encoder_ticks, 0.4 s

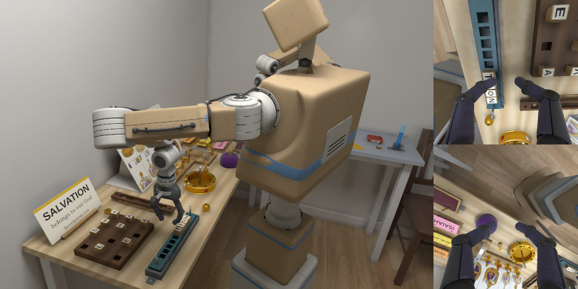R joints 118 41 -122 125 -68 10 30, 323 -280 219, 0 0 -100, -77 63 0, 34, tips 0 -26 146, 0 25 147. L joints 86 52 -116 125 -66 -19 2, 265 314 80, 0 0 -100, 92 38 0, 32, tips 0 24 145, 0 -24 146. Torso joints 622. Base. Camera -356 808 725, 59 -69 -42, -75 -66 4
3393,2512,665,3474,1273,2158,2389,34,0,-26,146,0,25,147,3023,2635,727,3470,1293,1831,2075,32,0,24,145,0,-24,146,622,0,0,2048

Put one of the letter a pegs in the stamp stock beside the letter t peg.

3393,2512,665,3476,1273,2157,2390,34,0,-26,146,0,25,147,3053,2619,724,3241,1332,1954,1883,34,0,26,146,0,-25,146,622,0,0,2048
